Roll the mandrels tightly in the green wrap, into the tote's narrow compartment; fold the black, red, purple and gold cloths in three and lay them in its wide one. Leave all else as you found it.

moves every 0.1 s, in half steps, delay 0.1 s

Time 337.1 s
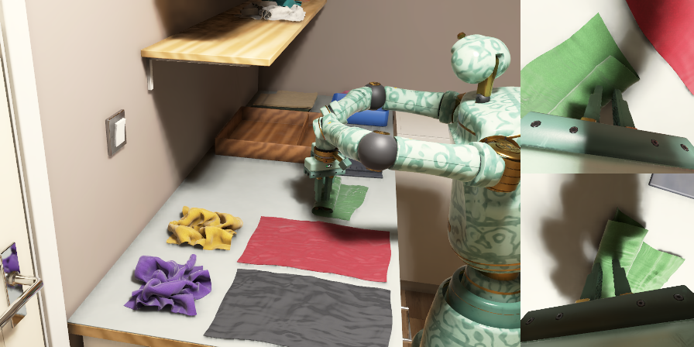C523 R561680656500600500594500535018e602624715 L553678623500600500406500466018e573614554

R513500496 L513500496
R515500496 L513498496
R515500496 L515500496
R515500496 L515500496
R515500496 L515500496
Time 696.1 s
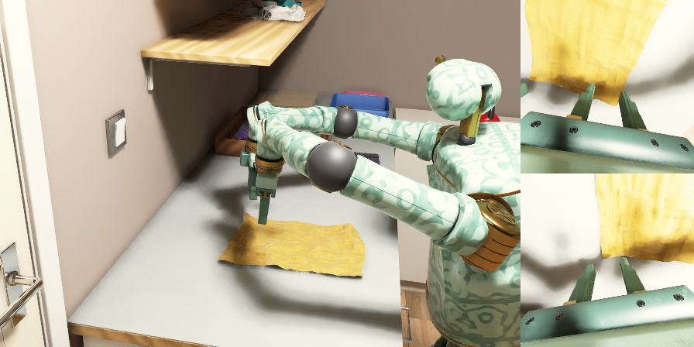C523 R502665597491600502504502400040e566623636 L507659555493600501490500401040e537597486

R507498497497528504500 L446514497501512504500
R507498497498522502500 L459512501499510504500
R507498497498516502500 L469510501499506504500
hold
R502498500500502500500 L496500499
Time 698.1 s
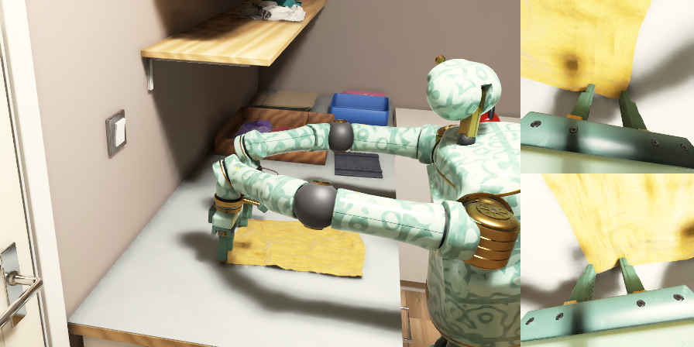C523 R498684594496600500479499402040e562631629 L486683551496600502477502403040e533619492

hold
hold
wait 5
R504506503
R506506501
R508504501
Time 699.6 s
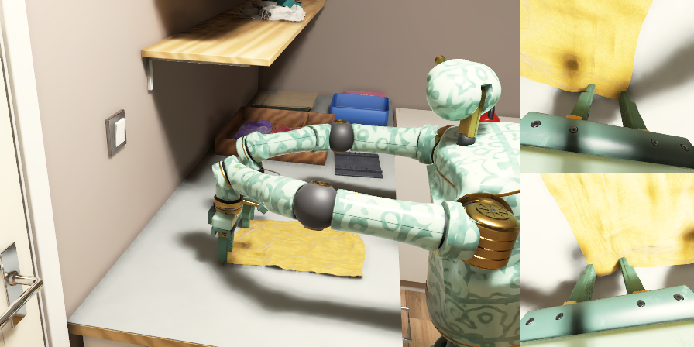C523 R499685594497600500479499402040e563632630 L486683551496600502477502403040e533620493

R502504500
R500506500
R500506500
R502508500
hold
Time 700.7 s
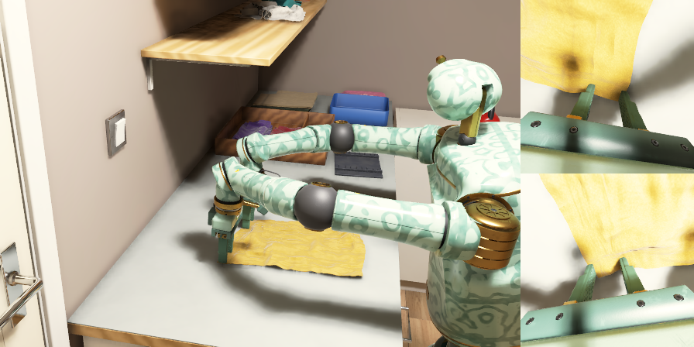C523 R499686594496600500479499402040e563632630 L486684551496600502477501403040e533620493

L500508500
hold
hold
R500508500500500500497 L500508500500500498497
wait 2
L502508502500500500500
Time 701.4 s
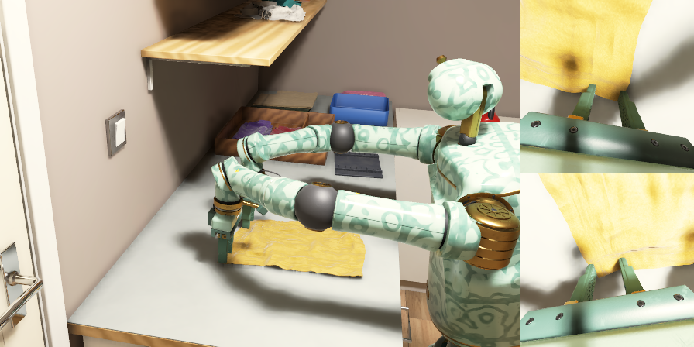C523 R499686594496600500479499402038e563633630 L486684551497600502478501403038e533621493

R500508498500500498494 L502508502500500500494
hold
R500506498
hold
R500508500500500500495 L500506502500500500495
hold
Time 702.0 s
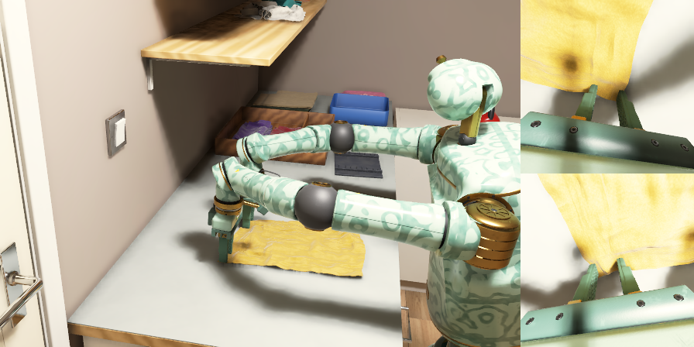C523 R499686593496600500479499402032e563632630 L486684551496600502478501403033e533621493

R502506500
L500508502
R500508500500500498495 L500508502502500500495
hold
hold
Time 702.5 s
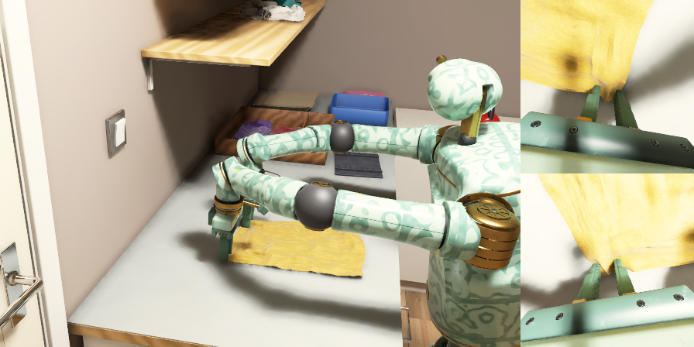C523 R499686593496600500479500402024e563632630 L486684551496600502477501403023e533621494

R500508500
R500508500498500500495 L500508500500500498495
hold
L502508502500500500500
hold
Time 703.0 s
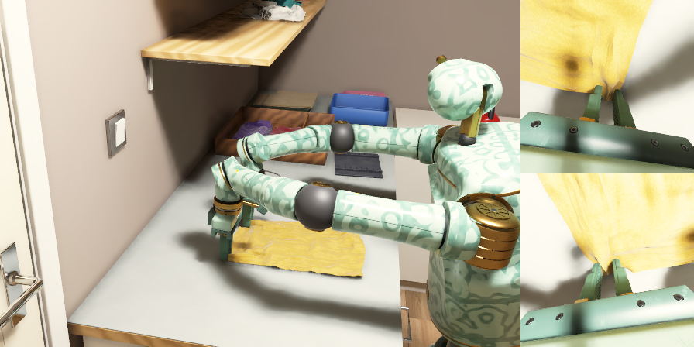C523 R499686593496600500479499402019e563633630 L486684551497600502477501403019e533621494

R500508500500500498494 L500508502500500500495
hold
hold
hold
R500508500500500500496 L502506502500500500495
hold
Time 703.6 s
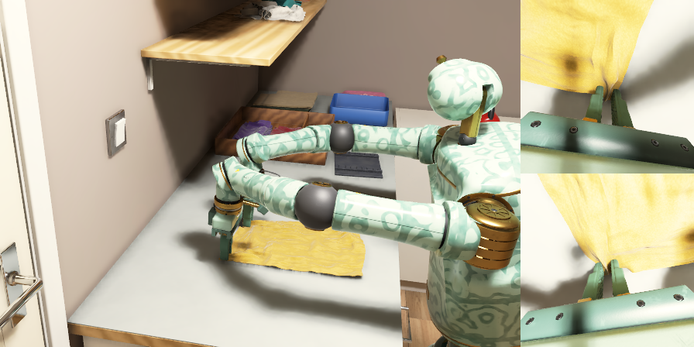C523 R499686593496600500479499402014e563632630 L486684551496600502477501403014e533621494

L500508502
hold
R500506500500500498497 L500508502500500498497
R500508498
L500508500500500500504
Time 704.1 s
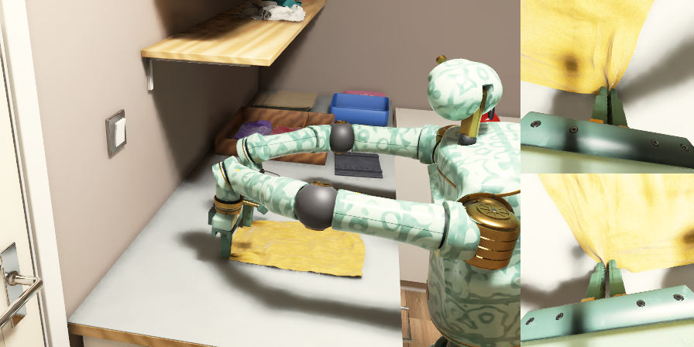C523 R499686593496600500480499402008e563632630 L486684552497600502477501403004e533621494

hold
R500508500500500500497 L500508500500500500497
hold
R500508500498500500497
hold
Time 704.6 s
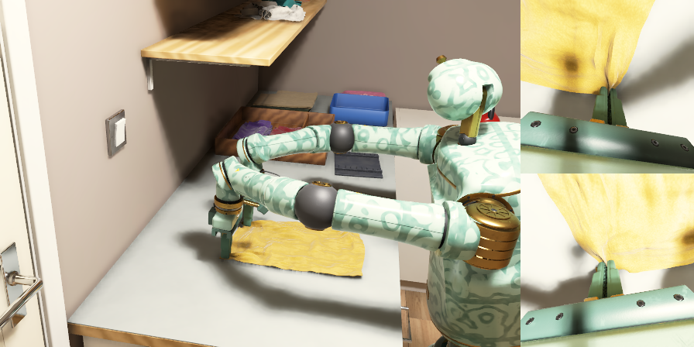C523 R499686593496600500480499402003e563632630 L486684552497600502477501403002e533621494

hold
R500508502500500498504 L500508500500500500504
hold
hold
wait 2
R504498501502500500500 L504500501500498502500
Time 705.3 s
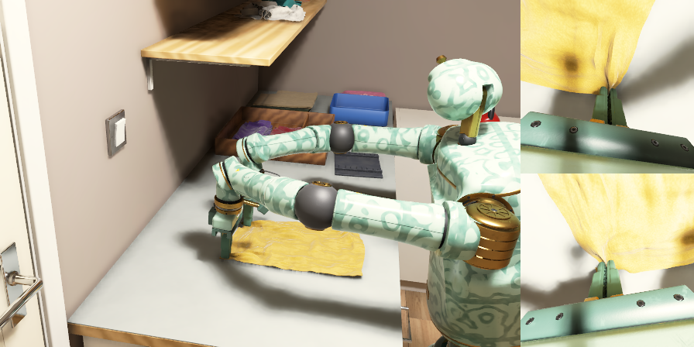C523 R499686593496600500480499402002e563633630 L486684552497600502478501403002e533621494

R506490499502500502500 L508490499
R512478500503500505500 L514478498501496504500
R518466499503500505500 L521466497501496504500
R523462496501500504500 L525462498501496504500
R525462496501500504500 L527462498501498504500
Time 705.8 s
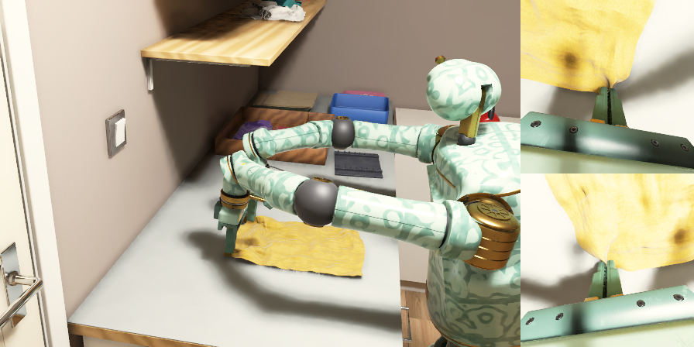C523 R502680592493600502480500402002e564630632 L489679552493600502480500402002e532617490

R531460495501498504500 L535460496
R539458494501498504500 L546458493500500502500
R550456494 L556454493
R558454491500500502500 L564454492502500502500
R560456492500500502500 L564454492
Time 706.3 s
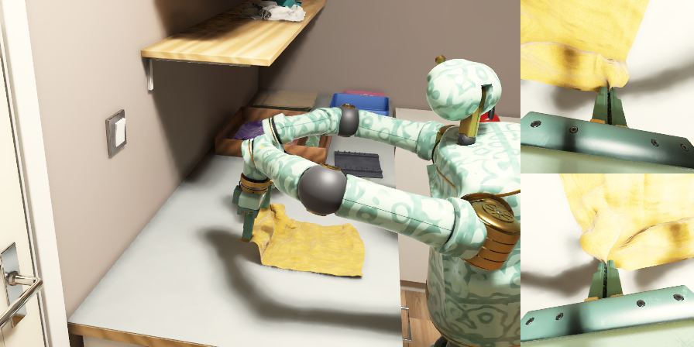C523 R512670591489599503481500402002e568623639 L501668550489599502481500402002e534606483

R558456493 L562454492
R552456494500500500500 L556454493500500500500
R544454493 L550454494
R539454494500500500500 L546452493500498500500
R537452494 L543450495
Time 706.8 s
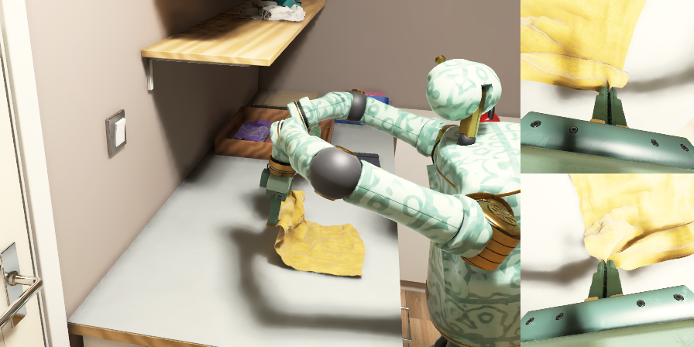C523 R525659589487599503481500402002e573613645 L514657548488599503480501402002e537595476

R537454496502500500500 L541452495500500500500
R537456496 L541454495
R535462496500500500500 L541460495500500500500
R535468494 L539466494
R537476494e513486508 L541476495
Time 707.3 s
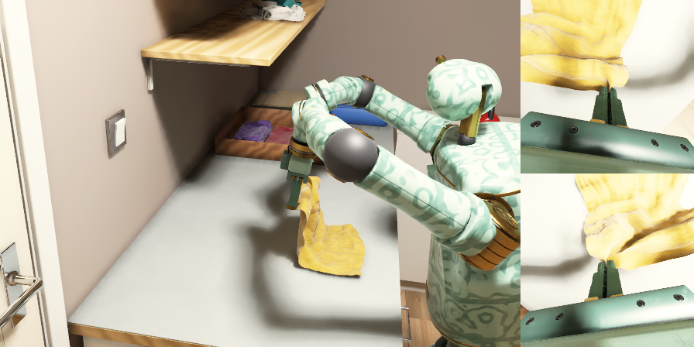C523 R535647588487599503481501402002e578603647 L526644546487599503481501402002e542585473

R540484492500500500500 L544484493
R544494493500500498500 L546494491
R548502492499500496500 L548502492499500496500
R550508492499500494500 L552508492499500492500
R548512492499500492500 L550512492497500491500
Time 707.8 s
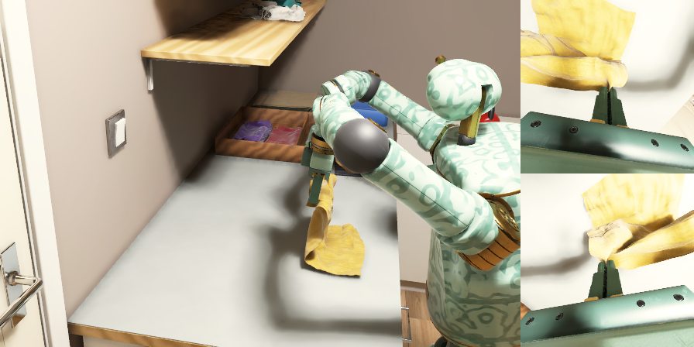C523 R547644586488599503481500402002e582600649 L538642544488599503481500402002e546580470

R548516490499500492500 L548518490497500491500
R548522490497500491500 L550524492499500492500
R548530490497500491500 L550530492499500492500
R548534492499500492500 L550534492499500492500
R548538492499500492500 L548540492499500492500
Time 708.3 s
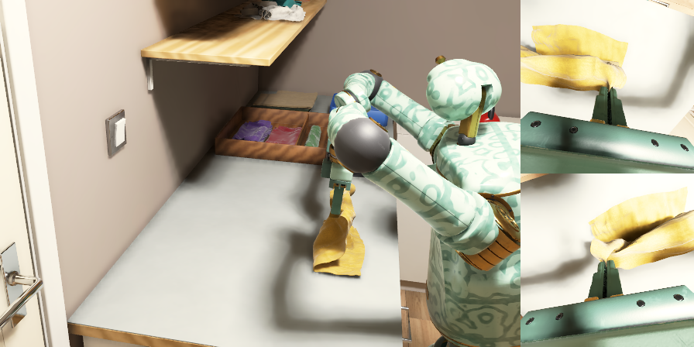C523 R559651583495600501481500402002e583600651 L551648542495600501481500402002e546580470

R546540491499500494500e493524503 L546542491499500494500
R540540492499500494500 L542540491499500494500
R536536492497500493500 L538536492499500494500
R528530492 L529530495
R521524495 L523522498498500498500
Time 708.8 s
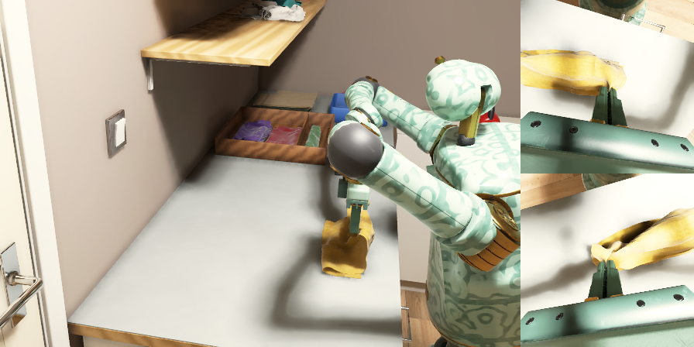C523 R570661581501600500480500402002e582605652 L562659540501600500481500402002e544583472

R512512498500500498500 L512512498
L504504499500500498500
hold
hold
hold
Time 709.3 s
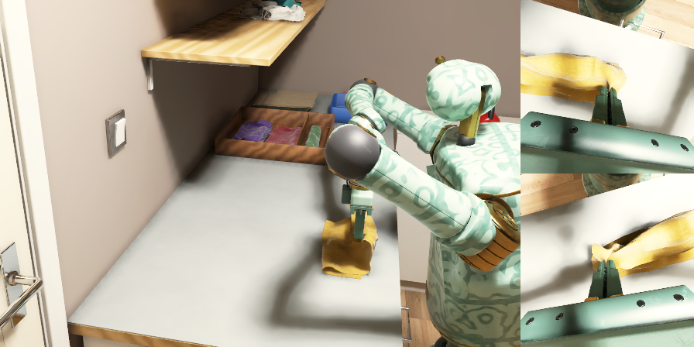C523 R572663581502600500480501402002e581607652 L564662539502600500481500402002e543584473

R485504504500496502500 L490504500500498502500
R471510505500494502500 L477510502500496502500
R463514506500494502500 L469514505500494502500
R463516506501494504500 L469518505501494504500
R465520506 L473522504
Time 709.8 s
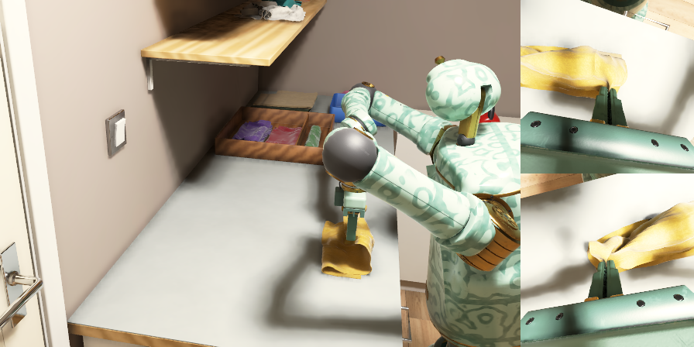C523 R566665582501600500484500401002e581609652 L559664540501600500484500401002e542586473

R469526505499498504500 L475526504499498504500
R473532504500498502500 L475530502500498502500
R477534504502498502500 L477534502500498502500
R479532503e494536501 L479534503
R479532503e496534501 L484534501502500502500
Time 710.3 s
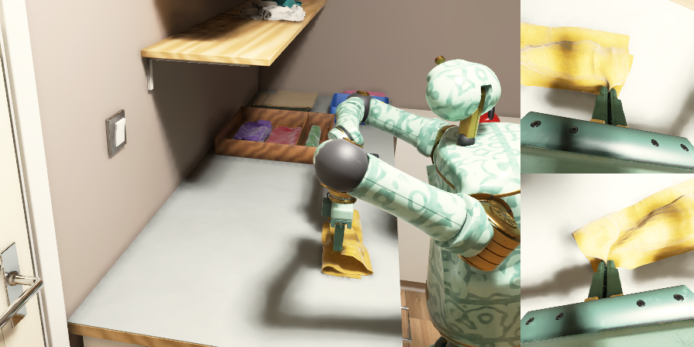C523 R559673583499600500486500401002e579616652 L553671541499600500486500401002e539591474

R481532503500500502500e498530502 L486532502
R486532502 L486530502
R489528502 L488526502
R491520503 L492520501
R496510501 L498512500
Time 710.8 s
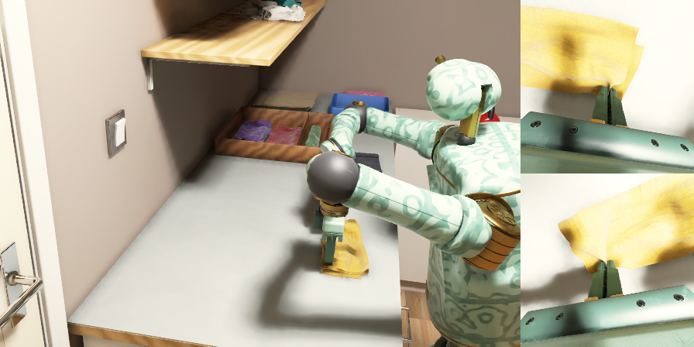C523 R554681584498600501486500401002e578624652 L549680542498600501486500401002e536597475

hold
hold
hold
R500500500498498500510 L500500500500500500510
R500504500498498500516 L500502500500498498516
R500504502498498500500 L502504500502498498500
